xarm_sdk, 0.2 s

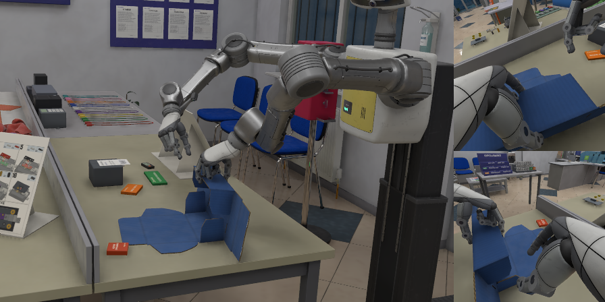R 644 -175 196, -40 35 -85, 66 75 0, 27, tips 14 21 134, 16 81 135, 7 47 80, -11 44 71. L 582 -23 152, -6 -34 -94, -100 -2 7, 40, tips 12 -11 134, 17 -86 135, 7 -48 67, -11 -47 60. Base. Camera 984 1581 667, -26 -93 -25, -97 25 5
right.set_servo_cartesian([644.5, -174.5, 196.1, -179.8, -31.7, 138.4])
right.set_gripper_position(220)
right.move_thumb(13.7, 20.8, 134.1)
right.move_index(16.2, 80.6, 135.4)
right.move_middle(6.9, 46.9, 79.7)
right.move_ring(-10.6, 43.8, 71.2)
left.set_servo_cartesian([582.0, -23.2, 151.6, 175.9, -19.7, -87.6])
left.set_gripper_position(331)
left.move_thumb(12.1, -10.8, 134.0)
left.move_index(16.7, -86.3, 134.6)
left.move_middle(6.7, -48.4, 67.3)
left.move_ring(-11.1, -46.8, 59.9)
base.move(0.0, 0.0, 0.0)

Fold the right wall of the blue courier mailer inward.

right.set_servo_cartesian([639.1, -175.6, 195.3, -180.1, -31.6, 137.7])
right.set_gripper_position(218)
right.move_thumb(13.2, 21.0, 134.0)
right.move_index(16.0, 80.6, 135.3)
right.move_middle(6.9, 47.0, 79.9)
right.move_ring(-10.6, 43.5, 70.8)
left.set_servo_cartesian([581.7, -23.3, 151.6, 175.8, -19.9, -87.6])
left.set_gripper_position(208)
left.move_thumb(15.1, -38.4, 130.0)
left.move_index(17.9, -69.3, 132.9)
left.move_middle(6.7, -47.8, 68.0)
left.move_ring(-11.1, -46.9, 59.9)
base.move(0.1, 0.1, 0.0)
